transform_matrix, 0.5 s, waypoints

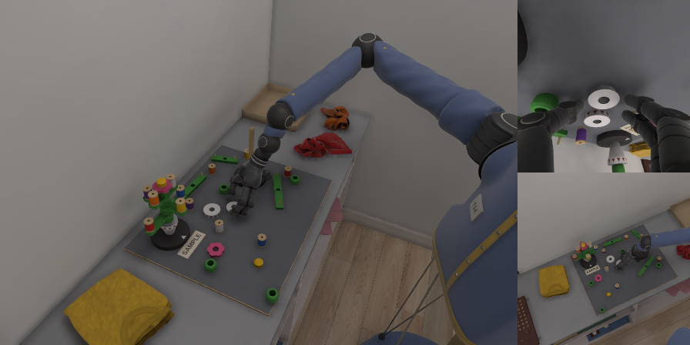R 806 -262 40, 39 32 -86, -49 87 10, 64, tips 0 -44 177, 15 42 178, -15 42 178. Base. Camera 594 651 987, 10 -75 -65, -98 -17 4
matrix: -0.776 -0.492 0.394 0.806 -0.384 0.865 0.322 -0.262 -0.500 0.098 -0.861 0.040; gripper: 0.064; thumb: 0.000 -0.044 0.177; index: 0.015 0.042 0.178; middle: -0.015 0.042 0.178
base: 0.000 0.000 0.000

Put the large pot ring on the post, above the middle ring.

matrix: -0.776 -0.491 0.395 0.806 -0.384 0.865 0.322 -0.263 -0.500 0.098 -0.860 0.035; index: 0.015 0.043 0.178; middle: -0.015 0.043 0.178
